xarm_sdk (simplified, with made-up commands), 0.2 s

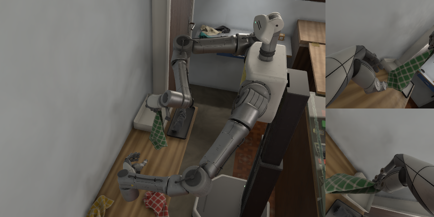R 534 119 352, 1 -57 -82, 100 0 0, 0, tips 17 44 135, 28 52 135, 7 51 136, -12 51 131. L 549 330 185, -35 -88 -31, -93 37 0, 36, tips 14 -25 134, 25 -77 135, 7 -77 135, -12 -77 131. Base. Camera 178 1222 1371, 21 -72 -66, -96 -29 1
right.set_servo_cartesian([533.9, 119.4, 351.5, 179.7, 35.0, 90.0])
right.set_gripper_position(0)
right.move_thumb(17.4, 44.4, 135.1)
right.move_index(28.2, 51.6, 134.9)
right.move_middle(7.1, 51.1, 135.6)
right.move_ring(-11.6, 51.5, 131.2)
left.set_servo_cartesian([548.6, 330.4, 185.5, -179.5, -71.9, -112.1])
left.set_gripper_position(293)
left.move_thumb(14.3, -24.6, 134.3)
left.move_index(25.0, -76.6, 135.4)
left.move_middle(6.6, -76.7, 135.1)
left.move_ring(-11.6, -77.0, 131.5)
base.move(0.0, 0.0, 0.0)

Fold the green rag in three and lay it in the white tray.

right.set_servo_cartesian([533.9, 119.3, 351.6, 179.6, 35.1, 90.0])
right.move_thumb(21.0, 72.8, 122.7)
right.move_index(20.7, 37.8, 129.0)
right.move_middle(5.9, 43.1, 131.7)
left.set_servo_cartesian([548.6, 330.2, 185.6, -179.5, -71.8, -112.2])
left.move_thumb(14.3, -24.0, 134.3)
left.move_index(25.0, -76.5, 135.3)
left.move_ring(-11.5, -77.0, 131.8)
